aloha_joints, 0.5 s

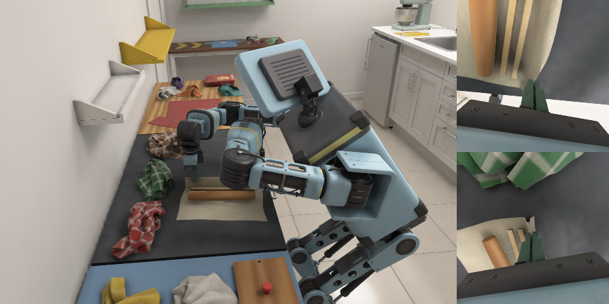R joints 125 26 -81 90 89 -101 69, 560 -122 841, 0 -4 -100, -9 -100 4, 2. L joints 135 -5 -88 106 -81 87 -74, 330 -107 843, 0 -2 -100, -9 -100 2, 2. Torso joints 265. Base. Camera 476 1124 1600, -4 -88 -46, -100 7 -4
[2.365, -0.082, -1.544, 1.855, -1.412, 1.515, -1.298, 0.02, 2.186, 0.459, -1.414, 1.574, 1.548, -1.759, 1.199, 0.02, 0.265, 0.000, 0.000, 0.000]

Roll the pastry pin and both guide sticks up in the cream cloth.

[2.375, 0.000, -1.506, 1.932, -1.399, 1.514, -1.297, 0.03, 2.241, 0.386, -1.441, 1.518, 1.577, -1.785, 1.220, 0.00, 0.263, 0.000, 0.000, 0.000]
